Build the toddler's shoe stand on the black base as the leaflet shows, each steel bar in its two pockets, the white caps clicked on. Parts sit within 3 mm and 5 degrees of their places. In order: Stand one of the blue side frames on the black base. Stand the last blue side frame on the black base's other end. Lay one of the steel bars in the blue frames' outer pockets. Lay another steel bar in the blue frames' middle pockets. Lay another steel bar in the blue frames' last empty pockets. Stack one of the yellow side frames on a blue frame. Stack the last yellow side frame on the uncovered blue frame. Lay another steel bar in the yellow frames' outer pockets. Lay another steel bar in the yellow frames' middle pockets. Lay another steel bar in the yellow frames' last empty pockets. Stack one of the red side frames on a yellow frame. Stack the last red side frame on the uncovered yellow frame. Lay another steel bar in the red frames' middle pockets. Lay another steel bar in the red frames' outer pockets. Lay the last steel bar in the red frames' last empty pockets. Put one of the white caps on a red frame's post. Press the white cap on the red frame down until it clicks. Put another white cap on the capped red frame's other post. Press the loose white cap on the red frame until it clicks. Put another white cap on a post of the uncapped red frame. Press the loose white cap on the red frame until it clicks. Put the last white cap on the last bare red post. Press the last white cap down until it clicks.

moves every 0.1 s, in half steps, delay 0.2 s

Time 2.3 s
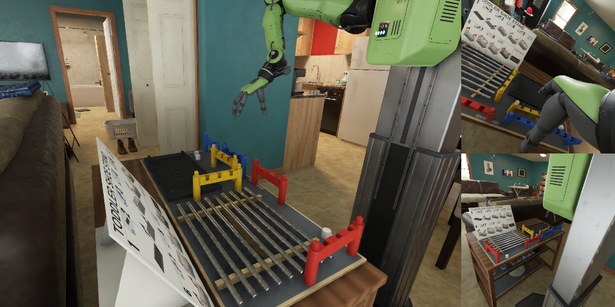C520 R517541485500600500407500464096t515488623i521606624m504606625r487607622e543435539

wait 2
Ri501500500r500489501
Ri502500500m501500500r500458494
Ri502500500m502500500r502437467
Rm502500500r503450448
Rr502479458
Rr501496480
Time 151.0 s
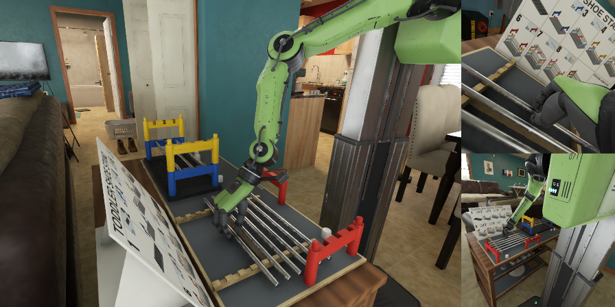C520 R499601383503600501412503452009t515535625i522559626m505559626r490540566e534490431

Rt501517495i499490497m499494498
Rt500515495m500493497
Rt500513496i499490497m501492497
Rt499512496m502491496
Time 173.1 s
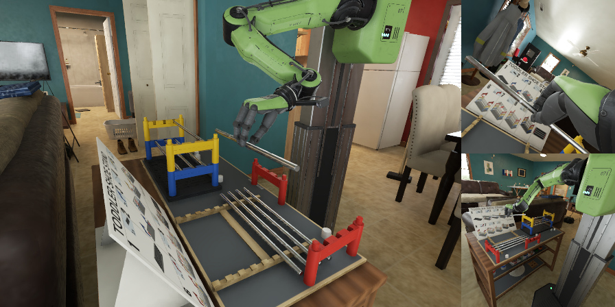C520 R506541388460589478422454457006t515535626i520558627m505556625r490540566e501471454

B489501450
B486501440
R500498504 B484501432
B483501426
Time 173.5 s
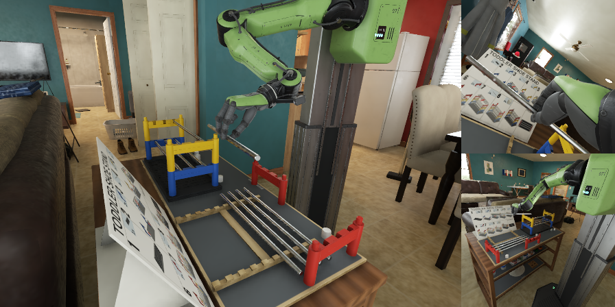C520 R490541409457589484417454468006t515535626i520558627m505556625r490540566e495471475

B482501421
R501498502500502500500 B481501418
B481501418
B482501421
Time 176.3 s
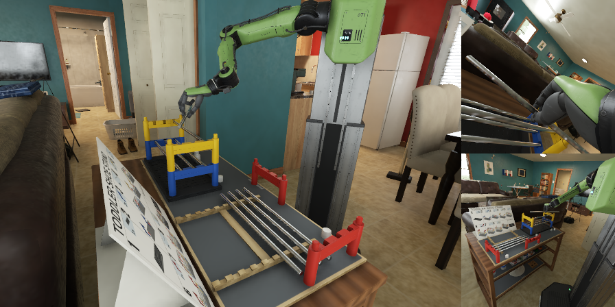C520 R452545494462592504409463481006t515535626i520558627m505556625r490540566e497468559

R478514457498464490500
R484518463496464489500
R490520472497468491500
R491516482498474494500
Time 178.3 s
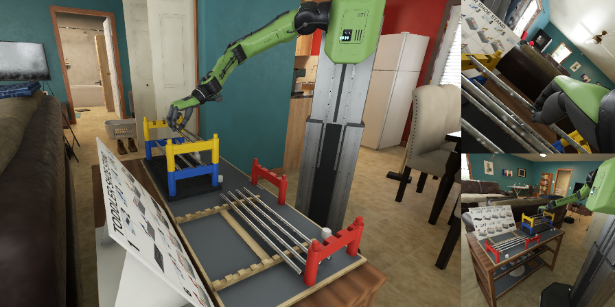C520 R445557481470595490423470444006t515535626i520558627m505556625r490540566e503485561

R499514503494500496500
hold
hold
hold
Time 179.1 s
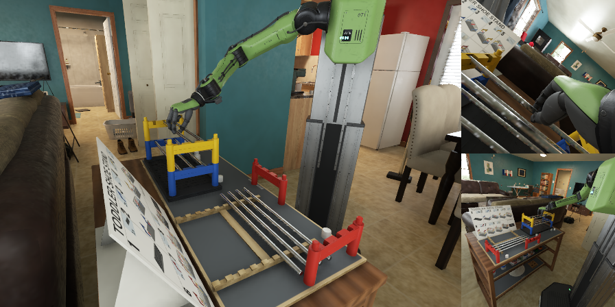C520 R445560481472595487422470444008t515534626i520557626m504557625r490540566e505487561

Rt500498500i499504500m501503500
Rt500497500i499504500m500504500
Rt500491499i501509499m500511500
Rt500493499i503507499m501508500
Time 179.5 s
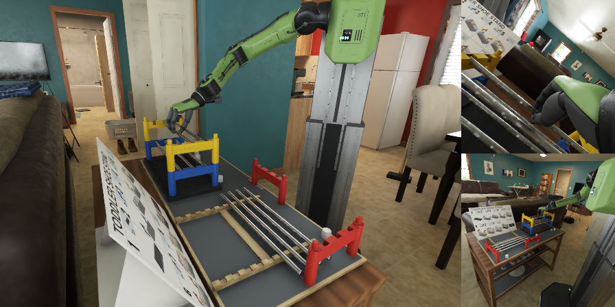C520 R445560481472595487423470444014t515531626i519562626m505560625r490540566e505487561

Rt500496499i503504499m501504500
Rt500500499i503501500
hold
Ri501500500
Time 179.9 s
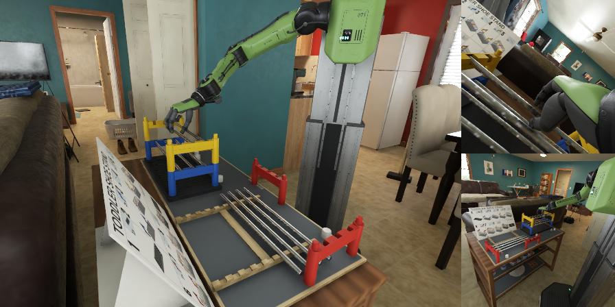C520 R445560481472595487423470444027t515526625i523568626m506567625r490540566e505487561

Ri500499500
hold
R500498500
R500484500
R502466499
R509454497502504499500
R521456492499510498500
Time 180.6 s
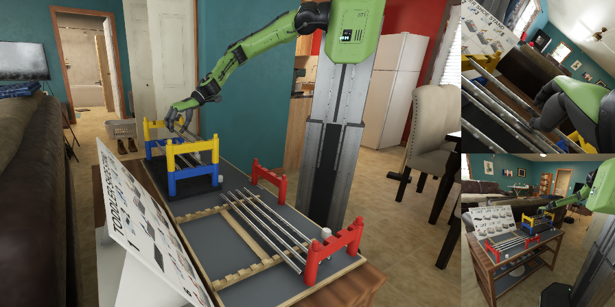C520 R445558481472595487423470444026t515526624i524567626m506567625r490540566e504486561

R538472488496522501500
R553486481494534502500
R562490477496540500500
R561484475496540495500
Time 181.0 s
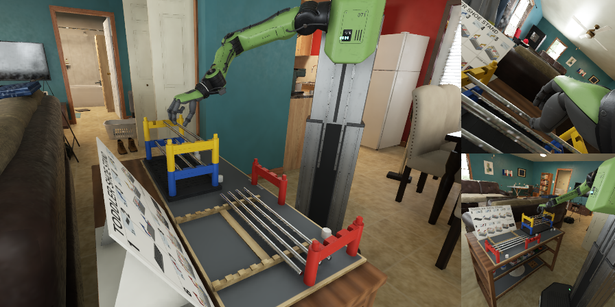C520 R451550479470595490415469457026t515526624i523567626m506567625r490540566e501480560

R559478474499538492500
R555476475500538489500
R549474477501534487500
R542476482501530487500
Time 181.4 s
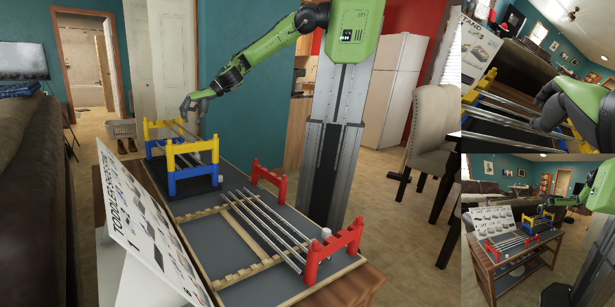C520 R462547474472596495406472479026t515526624i523567626m506567625r490540566e508497557

R532480488502524489500
R523484492501518491500
R511492496
R504498499501502497500
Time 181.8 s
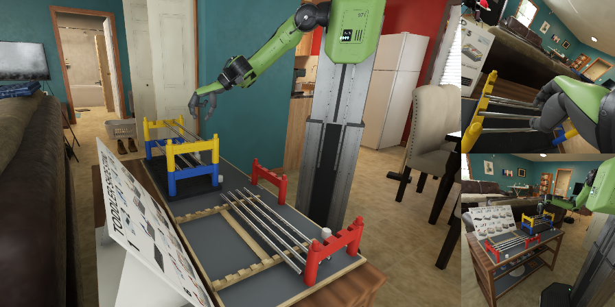C520 R471542471481598500402481499026t515526624i523567626m506567625r490540566e514510544

hold
hold
B500500501
B502500508
B504500521
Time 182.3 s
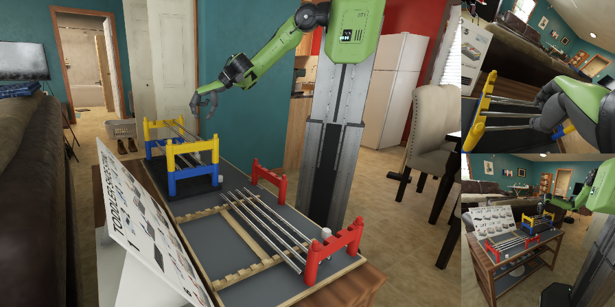C520 R471542470482598501402482500026t515526624i523567626m506567625r490540566e515511543

R501500497 B508500537
B510500551
B513501562
R500498496 B515501571
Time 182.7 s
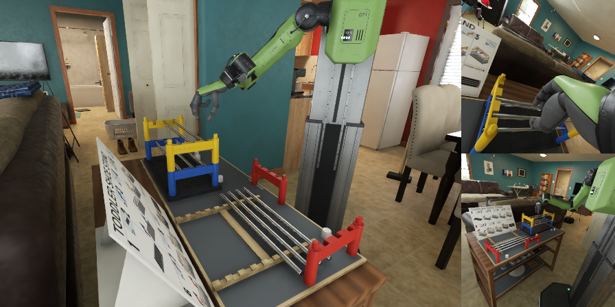C520 R475542459482598499402482493026t515526624i523567626m506567625r490540566e512511531

R501498497 B516501576
B516501577
R502500499 B515501576
B515501571
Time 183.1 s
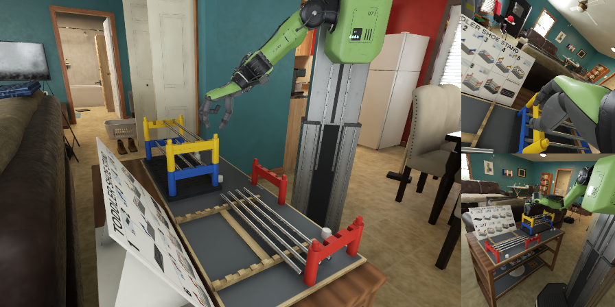C520 R487542429483598496405482476026t515526624i523567626m506567625r490540566e511511510

B513501562
B511501550
R499500503 B508500537
B505500522
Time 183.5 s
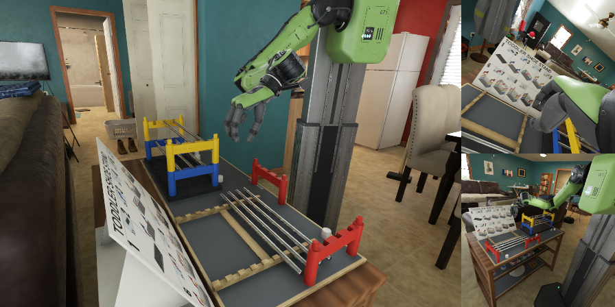C520 R507542399484598493411483457026t515526624i523567626m506567625r490540566e514511483

hold
R498500505
hold
hold
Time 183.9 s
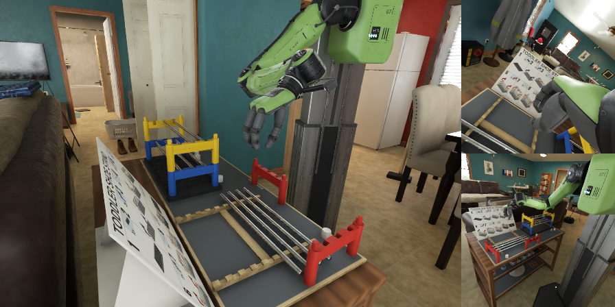C520 R516542389484598492415482451026t515526624i523567626m506567625r490540566e516511474

hold
R500518500501500497500t500502500i500497500m500498500
R500538500502500495500t500503500i500498500
R498562501505500492500t501511497i500494498m500495498r500500498
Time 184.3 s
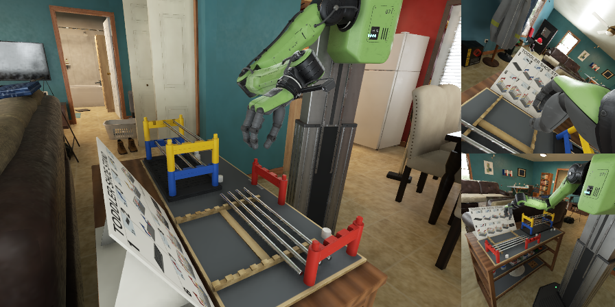C520 R515542389484598492415482451026t515526624i523567626m506567625r490540566e516511474

R498578501507500489500t500502500i500498500m500499500r500500499
R496592501507500489500t500508498i499495499m500496499r500500498
R496598501506500487500t499497502i500501501m500500501r500500501
R497598503506502487500t500502500i500499500m500498500r500500501
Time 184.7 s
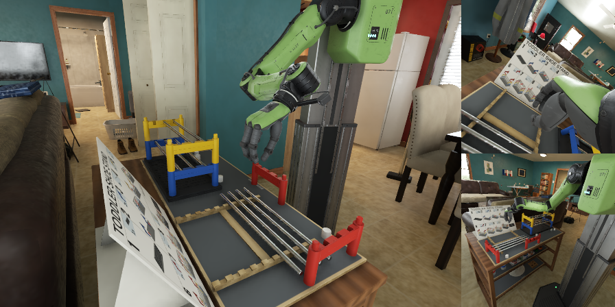C520 R515555390490599496414490451015t516532623i523563625m506564625r490540565e521516476

R497598503507502489500t500496502i501502501m500501501
R496598501507500489500t500498500
R496596501507500489500
R496584501505500492500t500499500
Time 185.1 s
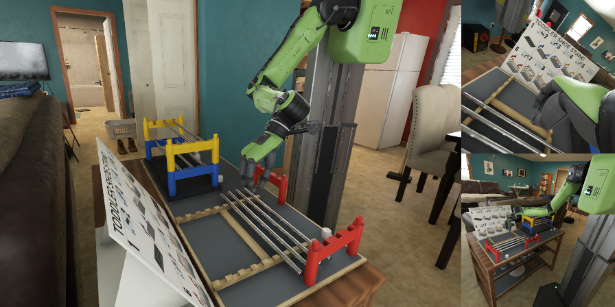C520 R514576390499600501413499451015t515532624i524562626m506562625r490540566e528521476

R494568502504500492500
R496544501
R499526503501500497500
R498510501
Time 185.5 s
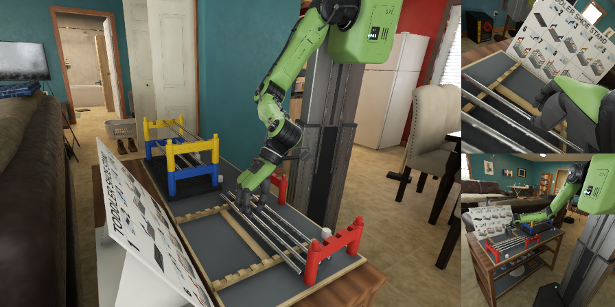C520 R514592391505600504413506451017t515530624i524563626m506563625r490540566e533524473

hold
hold
hold
hold
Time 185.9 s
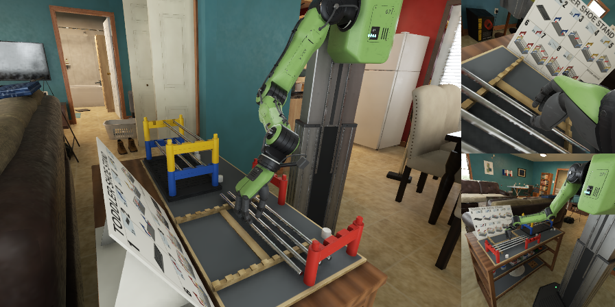C520 R514594391506600505413507451017t515530624i524563626m506563625r490540566e534524473

R498502501498502501500
R496508501497502499500
R496516501499502498500
R498522501
R499522498501500497500
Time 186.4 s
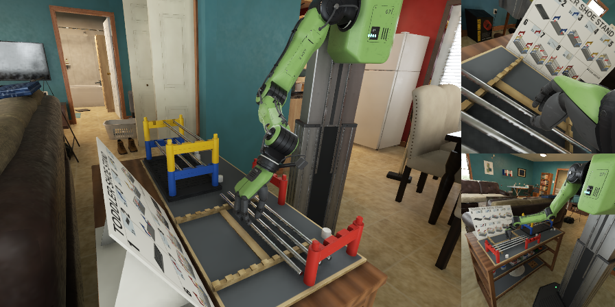C520 R513596391506600503413507452017t515530624i524563626m506563625r490540566e534524473

R502520499
R502514499
R501510502502500499500
R498504501
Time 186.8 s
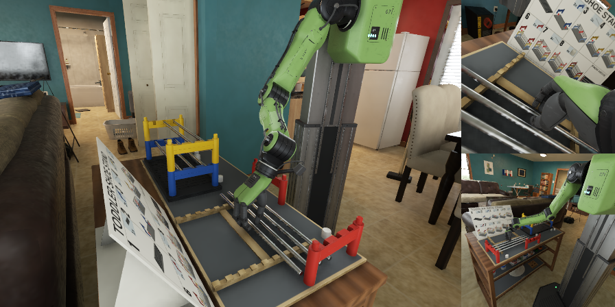C520 R513600391508600504413509452017t515530624i524563626m506563625r490540566e536525471

R500502500500500500500
hold
hold
Rt501507500i497494500m498494500
Rt501509500
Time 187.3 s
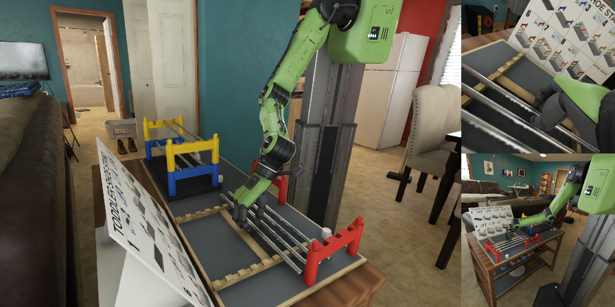C520 R513601391508600505413509452017t515531624i524563626m506563625r490540566e536525471

Ri498494500
Rt500507499i499493499m499496499
Rt500510498i499492498m500495498
Rt500514496i499490497m500493497
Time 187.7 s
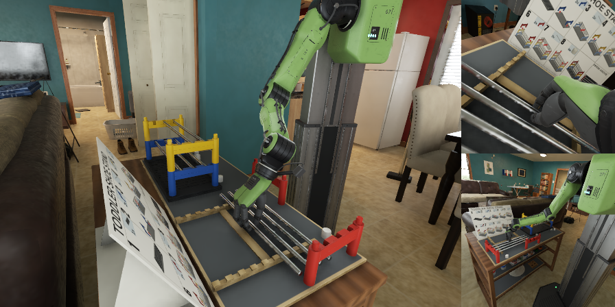C520 R513601391508600505413509452008t515535625i521558627m504559626r490540566e536525471

Rt501518495m501493497
Rt501520493m501492497
Rt501521493
hold
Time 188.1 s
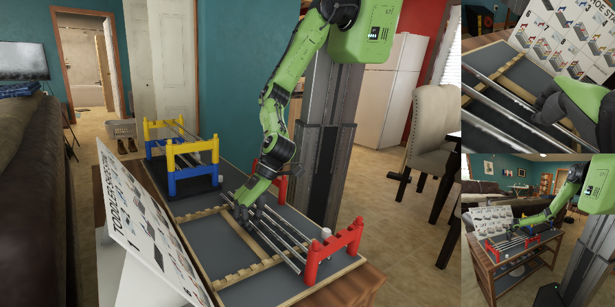C520 R513601391508600505413509452007t515536626i521557627m504558626r490540566e536525471

hold
R500480500499500503500
R497460499498500505500
R486438492495500508500
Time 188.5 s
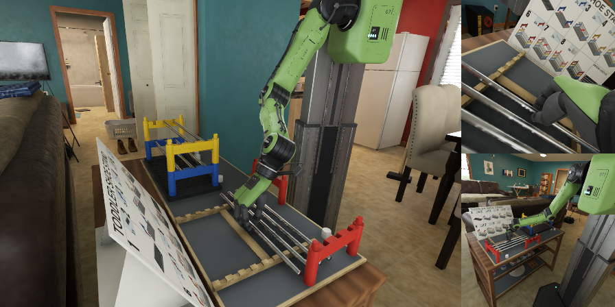C520 R513601391508600505413509452006t515536625i521558627m504558626r490540566e536525471

R473428484493500511500
R454424472490498514500
R439430463490498514500
R432432459491498516500
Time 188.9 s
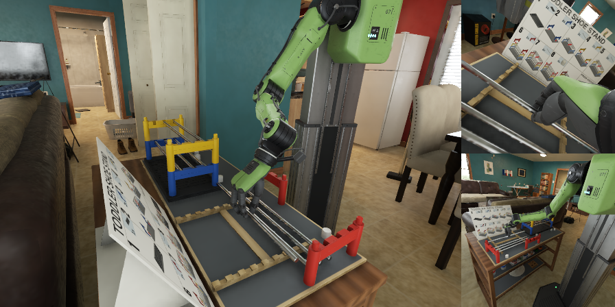C520 R509588389502600501412502452006t515537625i521558627m504558626r490540566e531523473

R432428459491498516500
R432426461489498517500
R431426464489498517500
R431424464488498515500
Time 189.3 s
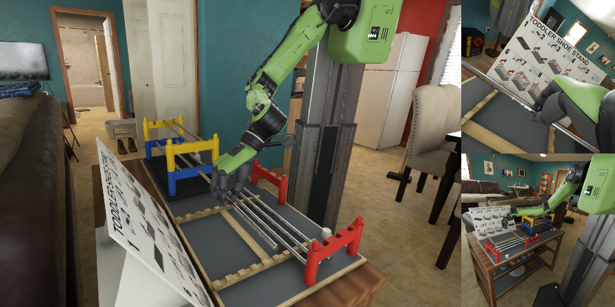C520 R493572379489599493414487450006t515537625i521558627m504558626r490540566e522515469

R432424466490500514500
R432424466490500514500
R434424467490498514500
R438426472490498514500
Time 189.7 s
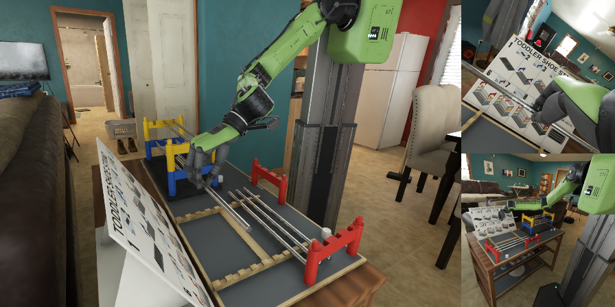C520 R480559373480597487416476451006t515537625i521558627m504558626r490540566e517509466

R444434476492498514500
R455446482493498509500
R468462488494498507500
R483478495
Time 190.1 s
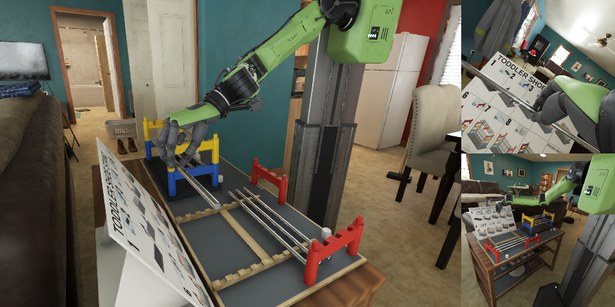C520 R467544366471594480420465452006t515537625i521558627m504558626r490540566e511501462

R495490498499500503500
hold
hold
R501500502
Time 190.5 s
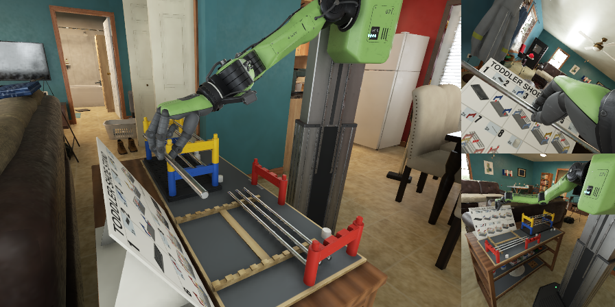C520 R465541365469593479421463452006t515537625i521558627m504558626r490540566e510500461

hold
B497500502
B488500508
B474500517
B460499526
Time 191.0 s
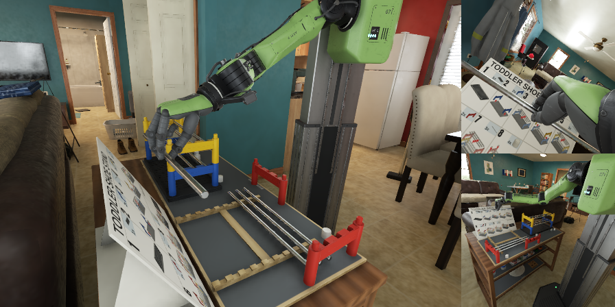C520 R465541365469593479421463452006t515537625i521558627m504558626r490540566e510500462

R503494508 B448499533
B440498538
R501498502500500500500 B435498541
B434497543
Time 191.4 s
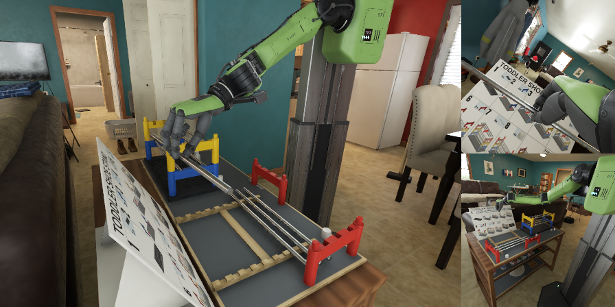C520 R474541371471593477425463446006t515537625i521558627m504558626r490540566e512500472

B436498541
R502500499 B441498538
B449498533
B459499527
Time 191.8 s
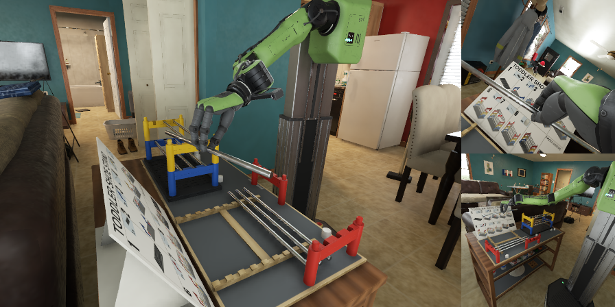C520 R486541381474593473432463437006t515537625i521558627m504558626r490540566e512500486

B472499517
R499504496 B486500508
B492500500
B485500490
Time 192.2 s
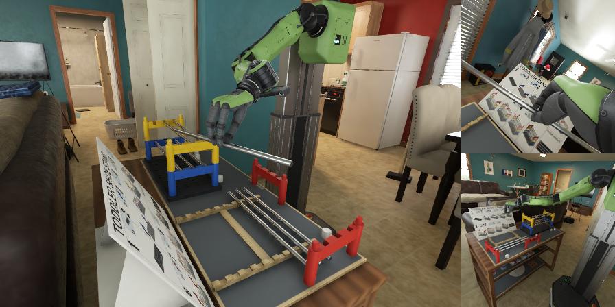C520 R493540388476593471436463433006t515537625i521558627m504558626r490540566e511500492

B471500481
B456501472
R493492515 B445502464
B438502460
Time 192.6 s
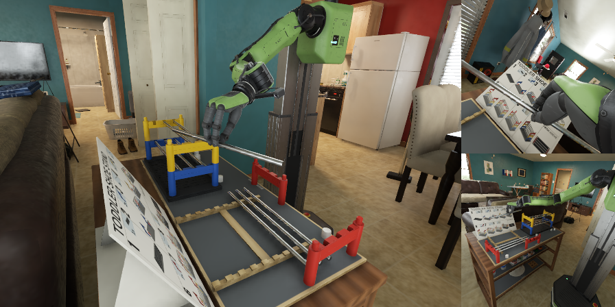C520 R485542397475593473434463434006t515537625i521558627m504558626r490540566e504500506

R500498504 B435502460
B434502459
B438502460
B444502464
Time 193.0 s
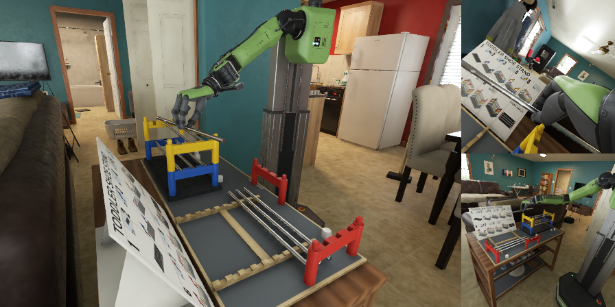C520 R460541431473593475428463441006t515537625i521558627m504558626r490540566e492500532

B453501471
B465501479
B480501488
R505502490
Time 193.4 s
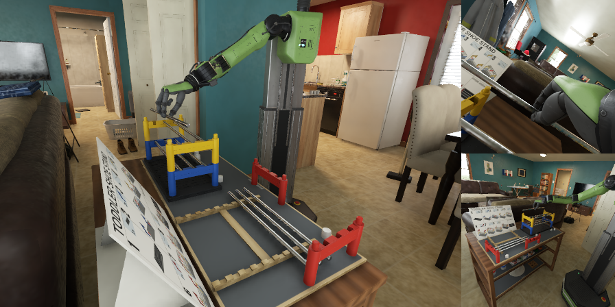C520 R439541469470593478422463449006t515537625i521558627m504558626r490540566e481500566

hold
hold
hold
hold
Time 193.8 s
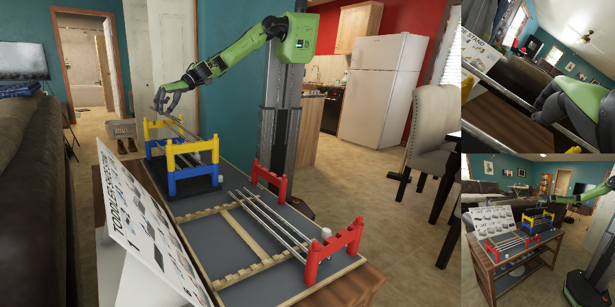C520 R435541476470593479421463451006t515537625i521558627m504558626r490540566e479500573

hold
hold
hold
R498512501506504498500 B500500500
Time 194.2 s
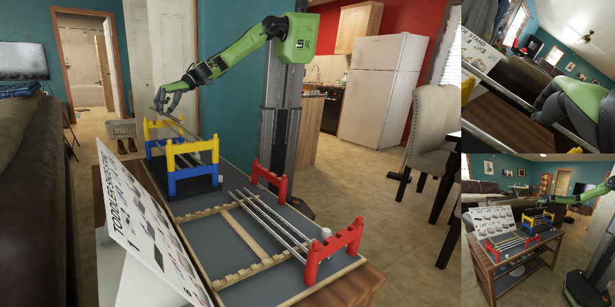C520 R435541476470593478421463451006t515537625i521558627m504558626r490540566e479500573

R498526505509508495500
R499536503510506492500
R498538501506502493500
R499540498509500495500
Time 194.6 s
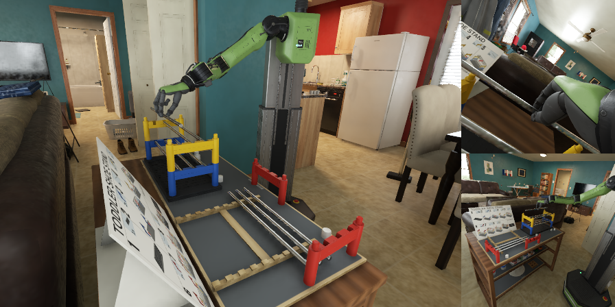C520 R435545477472594483419467452006t515537625i521558627m504558626r490540566e482502570

R500540500511500494500
R502532499509500495500
R500522500
R500516500503500497500
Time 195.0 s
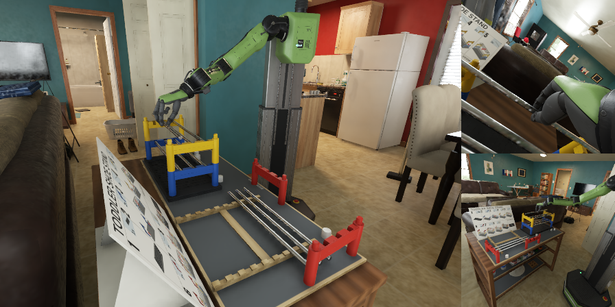C520 R435552476475596488418473450006t515537625i521558627m504558626r490540566e485504567

R500512500
R501508497
R504504492501500497500
R504506494499500498500
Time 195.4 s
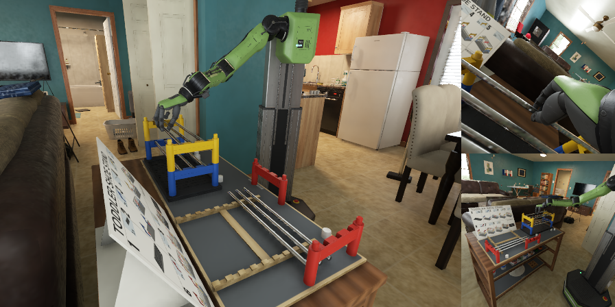C520 R435556476477597491417476450006t515537625i521558627m504558626r490540566e487505564

R502510499497500499500
R500514504495500498500
R500512504493500498500
R499508503
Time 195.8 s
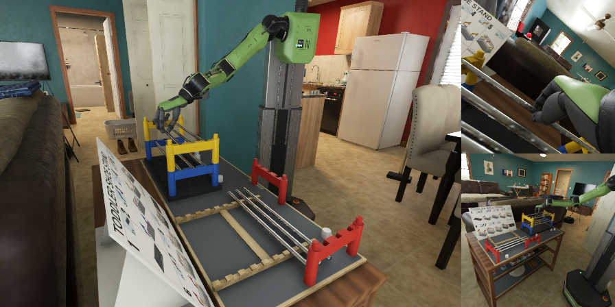C520 R435558476478597491417477450006t515537625i521558627m504558626r490540566e488505563

hold
hold
hold
Rt498502499i500492498m500499499
